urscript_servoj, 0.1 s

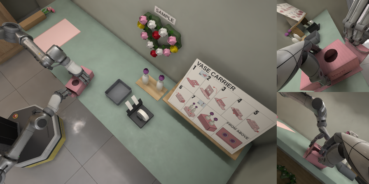R joints 8 32 -44 108 -8 -10 37, 574 -59 860, 52 47 -71, 52 48 70, 8, tips 17 38 134, 24 63 135, 7 63 135, -11 63 132. L joints 46 31 -57 94 44 -54 18, 676 26 845, 3 -4 -100, -68 74 -5, 88, tips 10 2 134, 25 -102 135, 7 -103 135, -11 -103 132. Torso joints 760. Base. Camera 858 -641 1930, 13 38 -91, 95 -32 0
servoj([0.1439, 0.5595, -0.7639, 1.8803, -0.1381, -0.1795, 0.6392]) # right
rq_move(234) # right
set_thumb([0.017, 0.038, 0.134]) # right
set_index([0.024, 0.063, 0.135]) # right
set_middle([0.007, 0.063, 0.135]) # right
set_ring([-0.011, 0.063, 0.132]) # right
servoj([0.8033, 0.5391, -0.9890, 1.6424, 0.7627, -0.9426, 0.3111]) # left
rq_move(38) # left
set_thumb([0.010, 0.002, 0.134]) # left
set_index([0.025, -0.102, 0.135]) # left
set_middle([0.007, -0.103, 0.135]) # left
set_ring([-0.011, -0.103, 0.132]) # left
set_torso([0.760])
set_base([0.000, 0.000, 0.0000])

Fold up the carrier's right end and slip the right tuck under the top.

servoj([0.1341, 0.5107, -0.7388, 1.8310, -0.1505, -0.1167, 0.6153]) # right
rq_move(255) # right
set_thumb([0.017, 0.044, 0.133]) # right
set_index([0.024, 0.060, 0.134]) # right
set_middle([0.006, 0.061, 0.135]) # right
set_ring([-0.011, 0.058, 0.132]) # right
servoj([0.8038, 0.5383, -0.9901, 1.6411, 0.7637, -0.9420, 0.3099]) # left
rq_move(74) # left
set_thumb([0.007, -0.015, 0.135]) # left
set_index([0.025, -0.093, 0.136]) # left
set_middle([0.007, -0.098, 0.135]) # left
set_ring([-0.011, -0.100, 0.132]) # left
set_base([0.000, 0.000, -0.0002])
